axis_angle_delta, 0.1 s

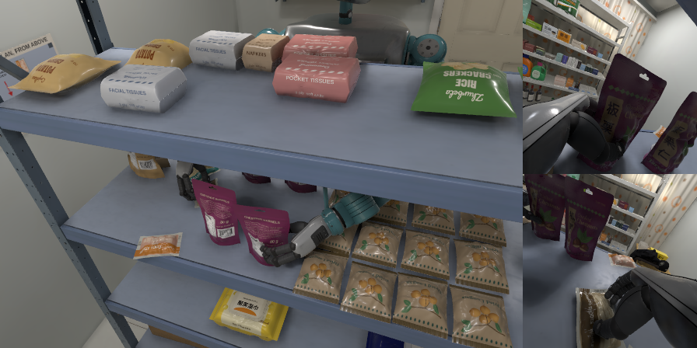R 492 -287 1150, 0 33 -94, 100 -7 -3, 41, tips 15 18 125, 21 74 125, 5 73 125. L 639 -8 1186, 8 -91 -41, -100 -9 0, 31, tips 15 -24 124, 21 -69 125, 4 -71 125. Base. Camera 1140 242 1814, -71 -36 -61, -40 91 -8

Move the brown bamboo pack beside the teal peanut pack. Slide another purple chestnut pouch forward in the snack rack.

right position: 1.6 -2.2 -0.3; rotation: -0.16 -0.02 -0.99 11.1; gripper: 4.1; thumb: -0.2 0.2 0.0; index: 0.0 0.0 0.0; middle: -0.1 0.5 0.2
left position: 0.1 -0.1 0.0; gripper: 2.9; thumb: 0.0 -0.1 0.0; index: 0.0 0.1 0.0; middle: 0.0 0.2 0.0
base: 0.0 0.0 0.0
